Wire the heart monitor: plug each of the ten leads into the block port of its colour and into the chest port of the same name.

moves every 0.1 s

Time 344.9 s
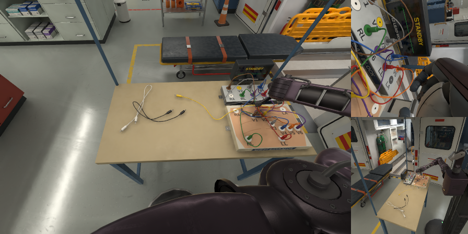C557 R610613354562578497505500600015t514520590i514559591m505537563r492534556l482533550e610547279 E483557

hold
hold
hold
hold
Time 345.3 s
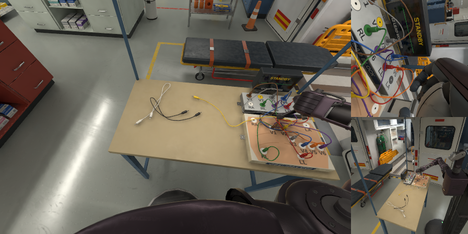C557 R628613335561578487521500598015t514520590i514559591m505537563r492534556l482533550e616547261 E492557

hold
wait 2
B503497492
B508489477
B514480459
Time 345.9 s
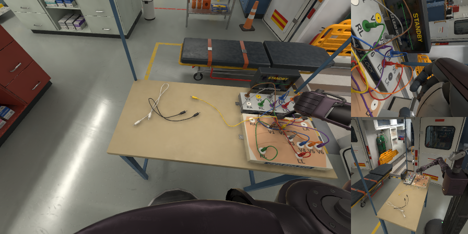C557 R628613335561578487521500598015t514520590i514559591m505537563r492534556l482533550e617547261 E492557

B519474445
B521471438
B521471439
B517476449
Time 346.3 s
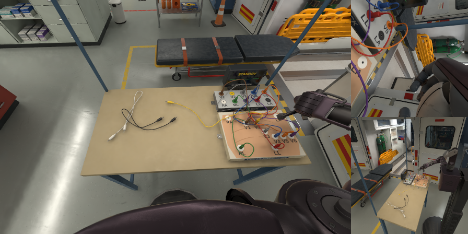C557 R628614335561578487521500598015t514520590i514559591m505537563r492534556l482533550e615547260 E492557

R496497498500500500500 B512484464
B505493484
hold
hold
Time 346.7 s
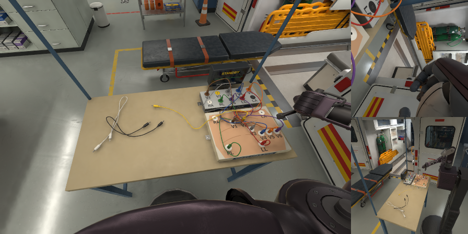C557 R627613335561578487521500598015t514520590i514559591m505537563r492534556l482533550e615547260 E492557

hold
hold
hold
hold
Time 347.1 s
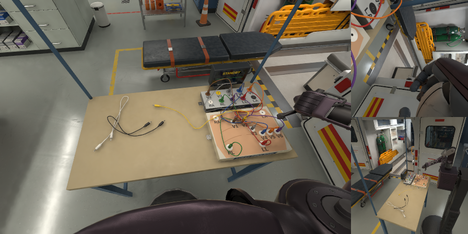C557 R628613335561578487521500598015t514520590i514559591m505537563r492534556l482533550e616547261 E492557

hold
hold
hold
hold
R485500504501499503500t500496500i500503500
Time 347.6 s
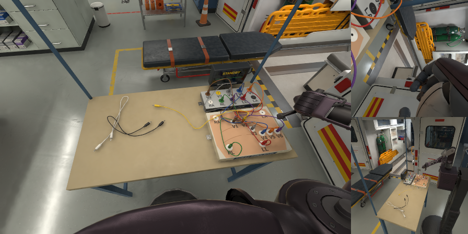C557 R627613335561578487521500598015t514520590i514559591m505537563r492534556l482533550e616547261 E492557

R468499508501498507500
R448499513502497512500
R437499516502497515500
R429500519502497516500
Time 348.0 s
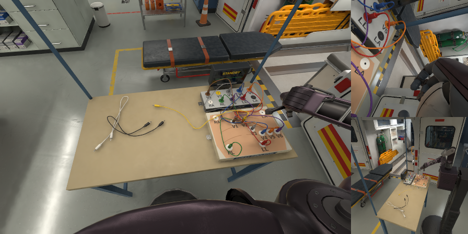C557 R610613339550586490518501598021t514516590i514562591m505537563r492534556l482533550e615549265 E492557

R427500519502497517500
R428500519503497517500
R428500519503496517500
R428501519503496517500e484511533
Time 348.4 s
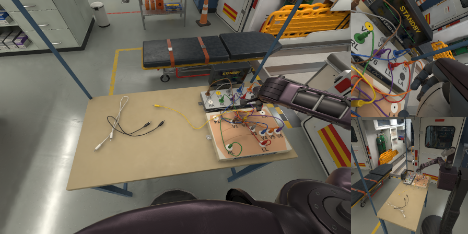C557 R582614347530595495514501599021t514516590i514562591m505537563r492534556l482533550e610555277 E492557

R428502519503496517500e481511534
R428504519502497517500e478515534
R429508518502497516500e474520533
R429511518501497515500e472520532
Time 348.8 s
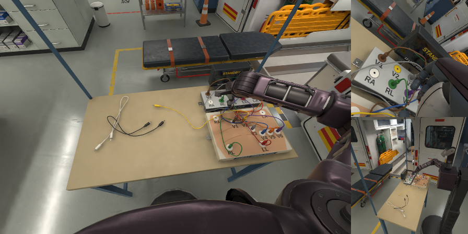C557 R554616354508600499509501600021t514516590i514562591m505537563r492534556l482533550e602561290 E492557

R429514518501496515500
R430516518501496515500
R431517518502497515500
R430518518501497515500
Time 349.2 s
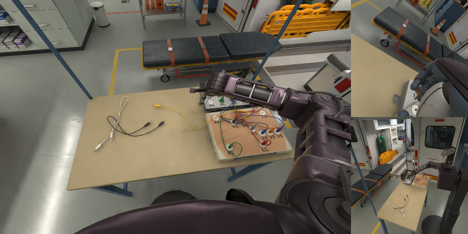C557 R526622361488599499504501600021t514516590i514562591m505537563r492534556l482533550e588570302 E492557

R431518518501497515500e457523521
R433521517501497515500e456522517
R437525516501497515500e456523512
R446532514501497516500e460526505
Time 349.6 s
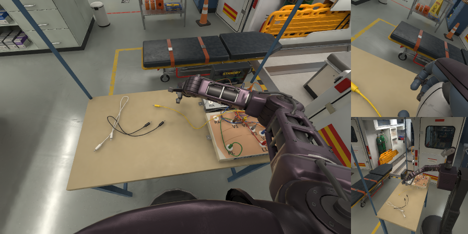C557 R499630368469595499500501600021t514516590i514562591m505537563r492534556l482533550e570579309 E492557

R455539512501497518500
R468543509501497518500
R477544507501496516500
R486536504501497512500
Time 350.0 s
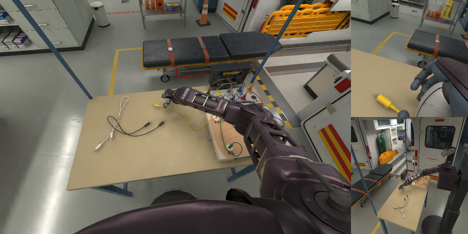C557 R484645372448585496495501600021t514516590i514562591m505537563r492534556l482533550e557589308 E492557

R491525503501498508500
R496513501500500505500
hold
R501500499500500500500
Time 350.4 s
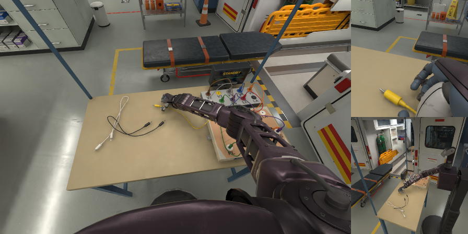C557 R482652373441581496493501600021t514516590i514562591m505537563r492534556l482533550e553591307 E492557

hold
hold
hold
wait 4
R490506502t500505500i500495500
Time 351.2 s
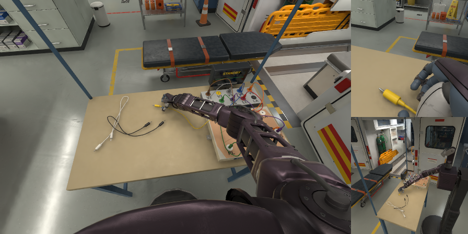C557 R482652373441581496493500600021t514516590i514562591m505537563r492534556l482533550e553591307 E492557

R482513504
R481516504i500495500
R489514503t500502500i500495500
R496508501t500502500i500495500
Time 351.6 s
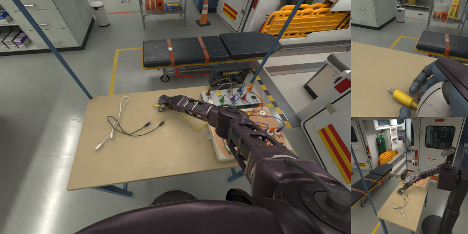C557 R477657375441581495493501600013t514521590i514556592m505537563r492534556l482533550e543592308 E492557

R499503500i501495500
Rt501503500i501495500
Rt501504500i501495500
R500502499500499500500i500495500
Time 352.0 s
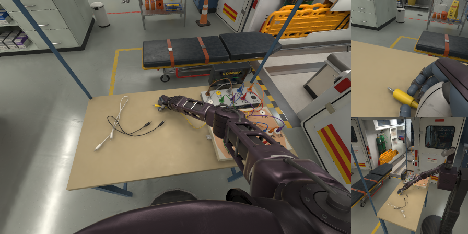C557 R476658376442581496493500600007t514524590i515550592m505537563r492534555l482532550e542592309 E492557

Rt500504500i500495500
Rt500500499i500499499
R499501498t500503498i501497497m500500498r500500499l500501499
Rt500506497i501495496m500500497r500500497l501500498
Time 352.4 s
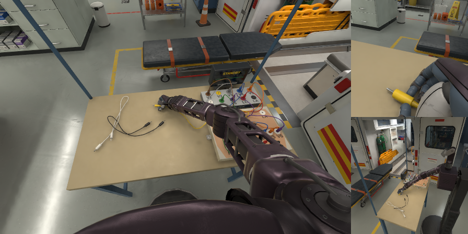C557 R476658376442581496492499600005t515525590i515548591m505537562r492534555l482533550e542591309 E492557

Ri501493497l501500498
Rt500506498m500500497l501500498
Rr500500498l500500498
R499496497t501511496i502489494m500500497r500500498l500500498
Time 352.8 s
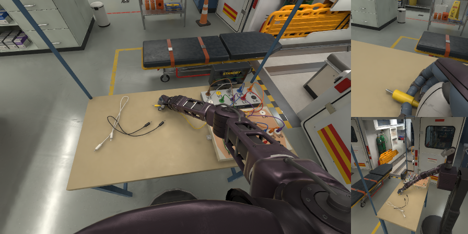C557 R476658375442581496492500600003t514526590i515547592m506537558r492534553l483533547e542591309 E492557

R500487498500500500500t502516492i503485490r500500498l500500498
R502471499501497493500t502515493i503486491m500500497r500500498l500500498e520489506
R507455501504493482500t502510496i501490494r500500498e524473515
R512444502507488471500t503511496i502489494m500500498r500500498l500501498
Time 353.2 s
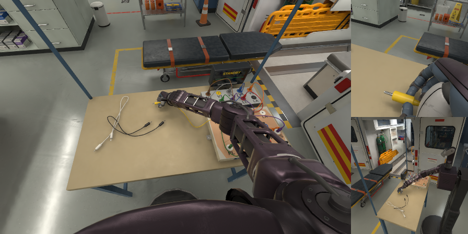C557 R477649375450587495488499599002t513527590i516547591m506537555r492533550l482533545e548587311 E492557

R516441503509484463500t503513495i503488493m500500498r500501498
R521445503511482461500t503514493i503486491m500501498
R528451504514480460500t503516492i504485490r500501499l500501499
R537461504517480462500t503516491i504484489r500501499
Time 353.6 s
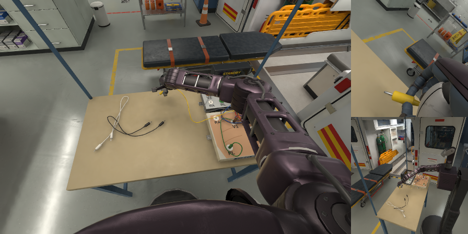C557 R487628377497600504465495593002t514527590i515547592m506537553r492534548l482534543e553569319 E492557

R545469505519478464500e523466504
R553477506521477466500e533471498
R558482507521475469500
R563487508521473472500t503514493i503486491r499501499
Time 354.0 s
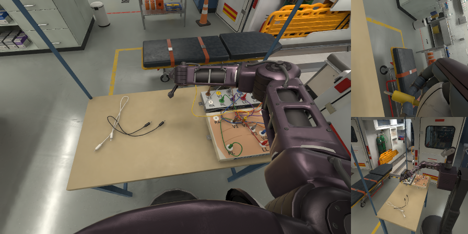C557 R508618381535587536436494577002t514528590i515547592m506538553r492535548l482535543e564558318 E492557

R569489510520471476500t502509496i502490494
R572492510518470483500t502507498i502492496e559491469
R574494511515468489500t502508497i502491495e557492463
R572501511511468494500t502510496i501489494
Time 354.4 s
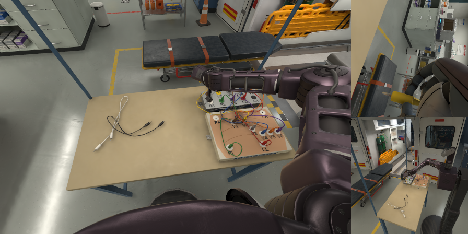C557 R535614387533564569410498544003t514527590i519547592m506538553r491536547l482535543e586555307 E492557

R568508512509470496500t502512494i499488492
R558520512506474498500t503514493i498487491
R544533512503480500500t504515492i503486490
R528542510501487502500t504517491i503484489
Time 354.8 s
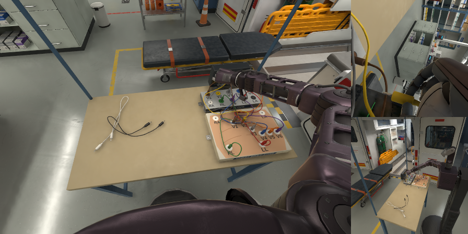C557 R558621393508557582401499510002t513527590i516546592m506538553r491536547l482535543e593564299 E492557

R514544506501493503500t504515493i503486491
R506538503t503513494i503488492
R502529500t502509497i502491495m500500499
R500517499t501508497
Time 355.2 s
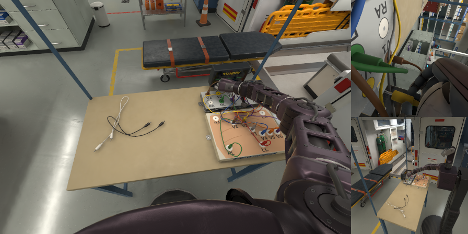C557 R562636394501556583400496504003t514527590i516546592m506538553r491536547l482535543e584577302 E492557

R499508498
R499502499
hold
hold
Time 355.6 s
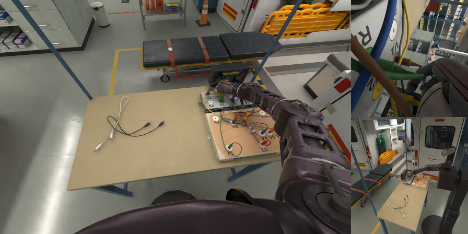C557 R562639394501556583400496504003t514527590i518546592m506538552r491536547l482535543e582579302 E492557

hold
hold
hold
R499498499
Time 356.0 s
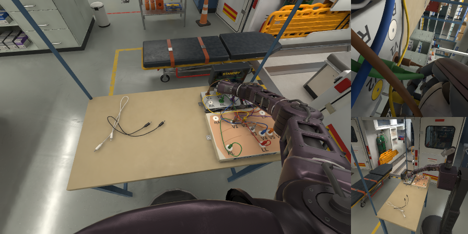C557 R562639395501556583400496504003t514527590i518546592m506538552r491536547l482535543e582579302 E492557

hold
hold
hold
R499502498498499502500
R499504498497499504500
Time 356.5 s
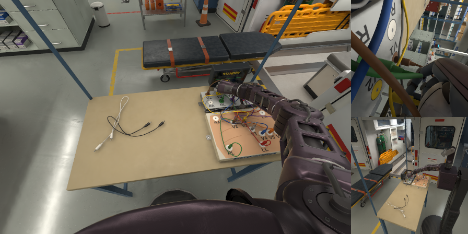C557 R562639394501557582400496504003t514527590i518546592m506538552r491536547l482535543e582579302 E492557

hold
hold
hold
hold
hold
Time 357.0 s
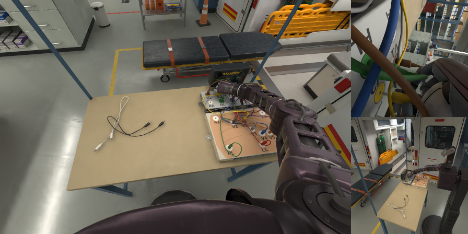C557 R562640394498558581400493503003t514527590i518546592m506538552r491536547l482535543e580580303 E492557

R499500499
R499502499
R499505499
R499506499
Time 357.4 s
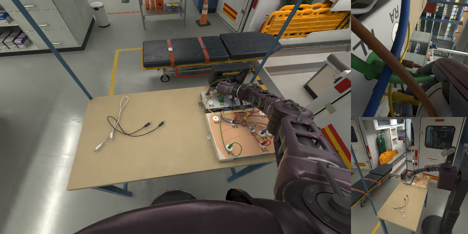C557 R562641394498558581400493503003t513527590i518546592m506538552r491536547l482535543e578581304 E492557

R499504499
Rt503510496i500490494m500500501
Rt503512495i500488493
Rt504514494i502487492
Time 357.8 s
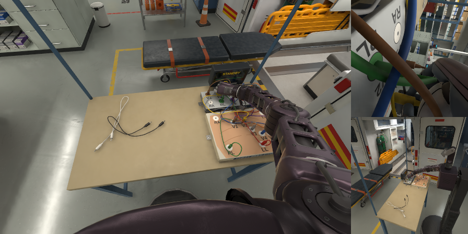C557 R562642395498558581400493503002t512527590i515546592m506538553r491536547l482535543e577581304 E492557

Rt504515493i503485491
Rt505517492i504484490
R499498499t505517491i504484489
R500494499
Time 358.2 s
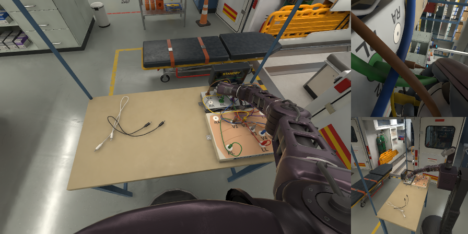C557 R562641394499559581400493503002t512527590i516546592m506538553r491536547l482535543e578581304 E492557

R499492500t505518491i504484489
R498493502t504513494i503487492
R497497502t503509497i502491496l500501500
R497500501i502491495
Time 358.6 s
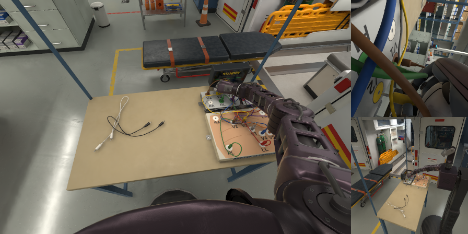C557 R561640395499558581400493503003t513527590i518546593m506538553r491536547l482535543e578580304 E492557

R498502500
R498503499
R499504499
R499504499
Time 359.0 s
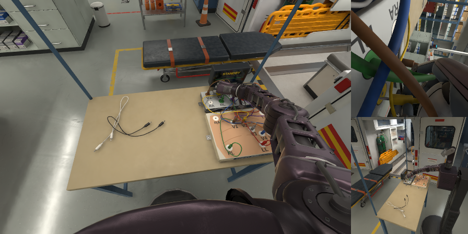C557 R561641395498558581400493503002t512527591i521545592m506538553r491536547l481536543e576581305 E492557

R499503499
R499502498
Rt504511495i496491495
Rt505513494i497490494
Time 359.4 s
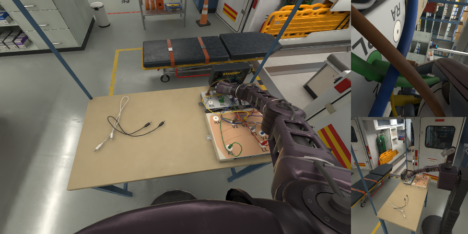C557 R561642395498558581400493503001t510528591i521545592m506538553r491536547l481536543e575582305 E492557

Rt505514493i497488493
Rt506516491i499485490
Rt507518490i503483488
hold
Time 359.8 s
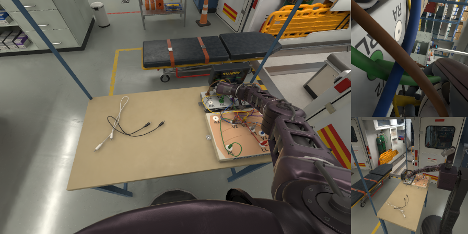C557 R561642395499558581400493503001t509528591i516545592m506538553r491536547l481536543e575582305 E492557

R498497499
R498494499t507514493i503486491
R500490498t506509496i502491495m500500499
R502488497
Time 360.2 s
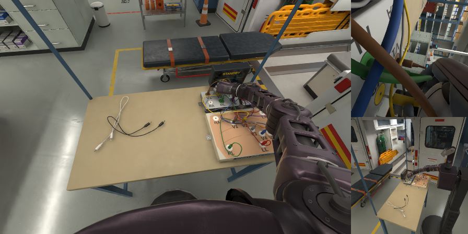C557 R561640395499558581400493503002t511527591i515546593m506538553r491536547l481536543e578580304 E492557

R502491497
R500495498
hold
hold
hold
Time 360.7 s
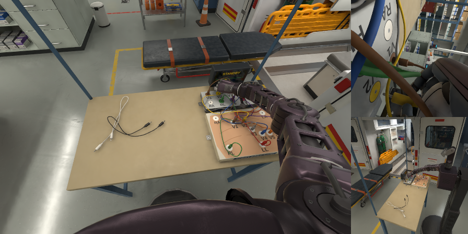C557 R561638395499558581400493503003t512526591i516546593m506538552r491536547l481536543e580579303 E492557

R499500499502501502500
R500501499503501503500
R500503499503500503500
R499503499502500502500
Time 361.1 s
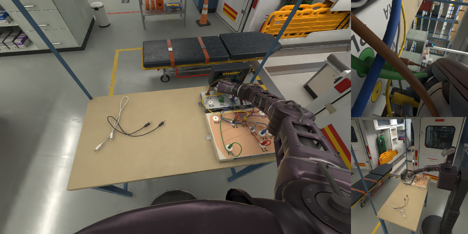C557 R561639395497556583401489504003t512526591i516546593m506538552r491536547l481536543e579581303 E492557

R498503499
R499502499
R499501499
hold
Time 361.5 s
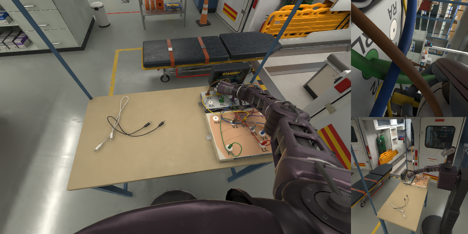C557 R561640395497555583401489504003t512526591i516546593m506538552r491536547l481536543e577582303 E492557

hold
hold
R499500500
hold
R499502500e495503503
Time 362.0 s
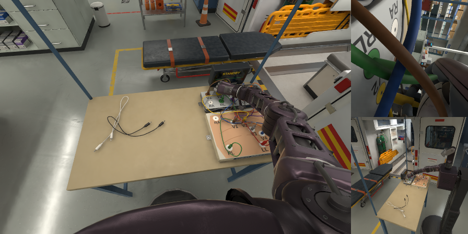C557 R561641395497556583401489504003t512526591i516546593m506538552r491536547l481536543e576582304 E492557

R499503499e495504503
R499503499e495503502
hold
hold
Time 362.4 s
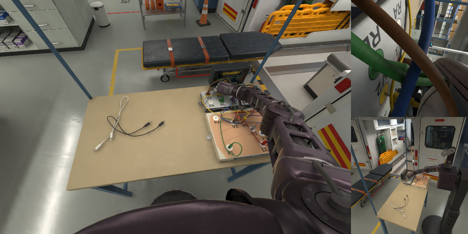C557 R561641396497556583401489504003t512526591i516546593m506538552r491536547l481536543e575583305 E492557

hold
R499500497502500500500t503513494i502489493m500500501
R499500495504500499500
R500502495i502488493
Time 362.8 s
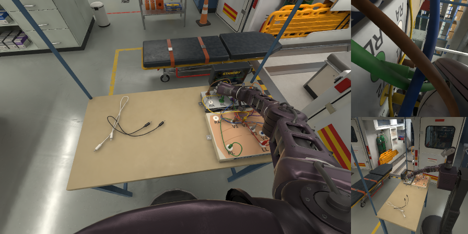C557 R561641395497553585401489503003t512527591i516546593m506538553r491536547l481536543e576583303 E492557

R500503497t504515493i502486491
R500507499501500500500t504517491i502485489
R500510499t505519489i504483487
R501512499t505521488i504481486
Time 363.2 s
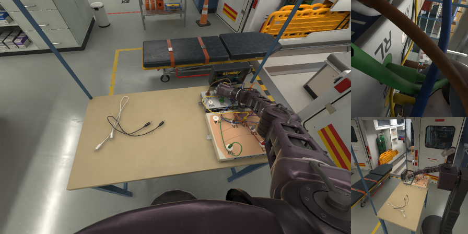C557 R562643395497552586401489503002t511527590i516546592m506538553r491536547l481536543e574585304 E492557

R501510498t506522486i505480484e467510510
R499509498t506523486i505479483e475507507
hold
hold
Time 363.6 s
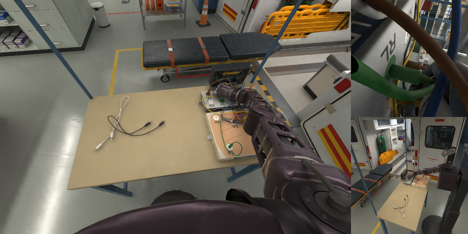C557 R562644395497552585401489503001t510528590i515546593m506538553r491536547l481536543e565587308 E492557

hold
R501506499497500499500t508523485i506477481e508499497
R501506499495500499500t508524484i506477480e516496495
R502506498495500499500e515497495
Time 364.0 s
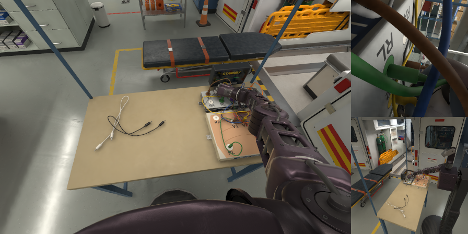C557 R562644395497554584401489503001t510528590i515546593m506538553r491536547l481536543e568586307 E492557

Re507500497
R501506498
hold
hold
R501507498
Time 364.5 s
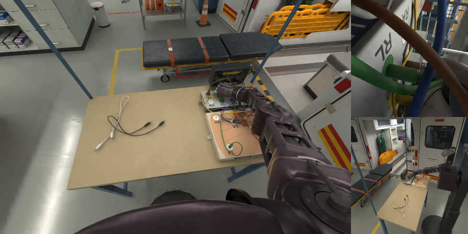C557 R562644395497556583401489504001t510529590i515547593m506538553r491536547l481536543e570585307 E492557

R501509498e498505499
R501511498e500507498
Re501506498
hold
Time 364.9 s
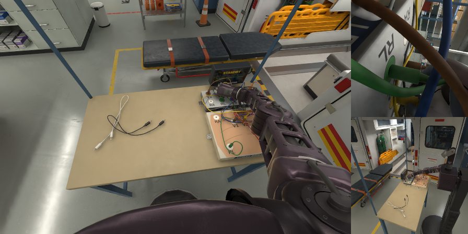C557 R562643395497556583401489504000t508529589i515547593m506538553r491536547l481536543e570585307 E492557

hold
R501508499
Re507502496
Re515502494
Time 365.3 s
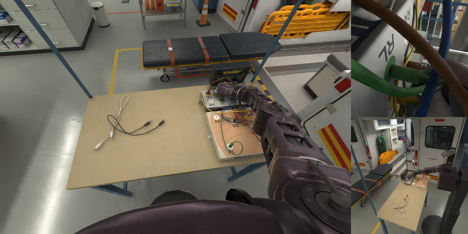C557 R562643395497556583401489504000t508529589i515547593m506538553r491536547l481536543e571584307 E492557

Re521503492
Re521505492
R501507499e520507492
Re519508493
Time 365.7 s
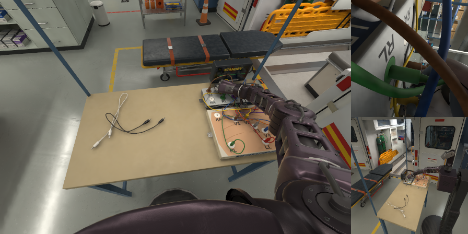C557 R562638395497556583401489504000t508529589i515547593m506538553r491536547l481536543e580580304 E492557

Re518509493
Re517509494
Re515510495
Re513510495
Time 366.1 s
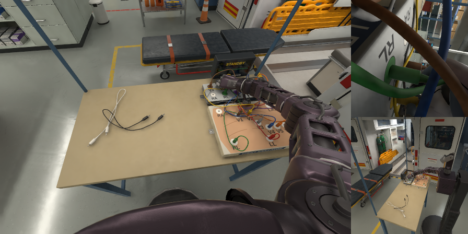C557 R562628395497556583401489504000t508529589i515547593m506538553r491536547l481536543e587573302 E492557

Re511510496
R501508499e509510496
Re508509497
Re506508497
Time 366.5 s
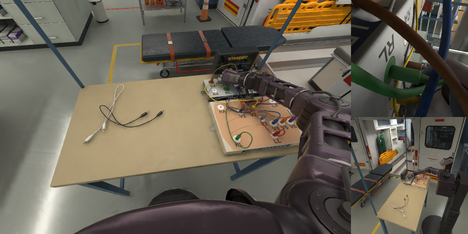C557 R562621395497556583401489504000t508529589i515547593m506538553r491536547l481536543e591568301 E492557

Re504508498
R501509499
hold
hold
R502508500498501499500
